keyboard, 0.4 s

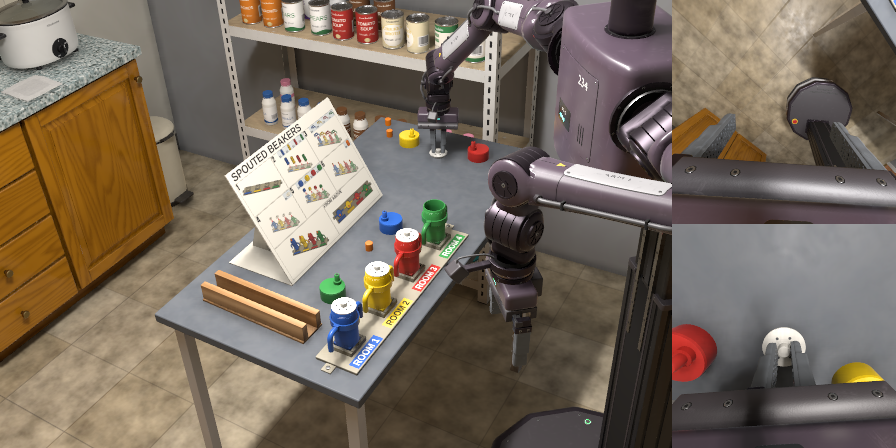R 201 1160 1980, 0 100 -1, -98 0 19, 15. L 201 884 925, 0 100 0, -12 0 99, 110. Base. Camera 1183, -5 58 82, 100 8 0

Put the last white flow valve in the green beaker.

R> s2 x8
